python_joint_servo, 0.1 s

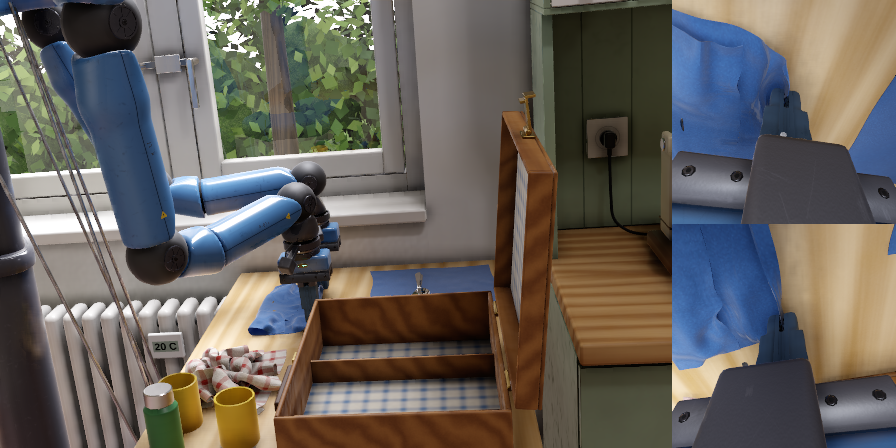R joints -22 -1 98 -2 -96 -35, 410 -88 28, 3 -2 -100, 84 -55 3, 2. L joints -21 14 79 1 -91 78, 501 54 28, 2 -2 -100, 84 -54 3, 2. Torso joints 770. Base. Camera -185 -1514 659, 41 87 -28, 89 -45 -10
right.servo_j([-0.385, -0.020, 1.708, -0.027, -1.671, -0.611])
right.gripper.move(0.002)
left.servo_j([-0.361, 0.246, 1.380, 0.013, -1.594, 1.362])
left.gripper.move(0.002)
torso.move(0.770)
base.move(0.000, 0.000, 0.000)

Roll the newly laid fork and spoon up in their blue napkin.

right.servo_j([-0.416, -0.034, 1.763, -0.055, -1.700, -0.586])
right.gripper.move(0.004)
left.servo_j([-0.355, 0.214, 1.463, 0.018, -1.622, 1.357])
left.gripper.move(0.004)
